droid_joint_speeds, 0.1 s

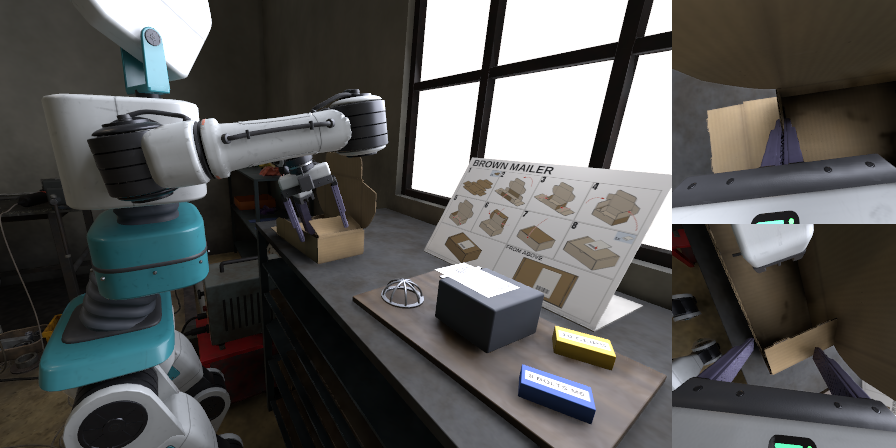R joints 100 16 -93 110 81 -93 27, 429 -32 79, 31 -9 -95, 86 -40 32, 110. L joints 93 41 -98 116 72 -80 79, 472 150 18, 31 1 -95, 4 -100 0, 2. Torso joints 342. Base. Camera 69 -731 324, 48 83 -28, 87 -49 1

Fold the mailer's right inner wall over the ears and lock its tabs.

[-0.23, -0.07, 0.14, -0.38, 0.19, 0.23, -0.14, 0.14, 0.00, 0.00, 0.00, 0.00, 0.00, 0.00, 0.00, 1.00, 0.000, 0.000, 0.000, 0.00]
